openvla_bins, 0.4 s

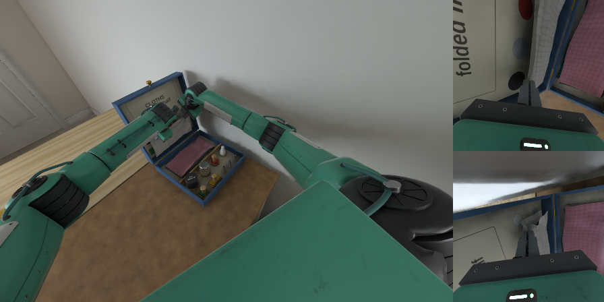R -210 -181 893, -43 27 86, 67 74 10, 2. L -318 -66 793, -45 29 84, 65 75 9, 2. Base. Head -31 49. Camera 1520, 0 -66 -75

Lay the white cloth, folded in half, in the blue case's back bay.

130 133 132 127 129 127 8 130 133 131 126 129 127 0 128 128 128 128 128
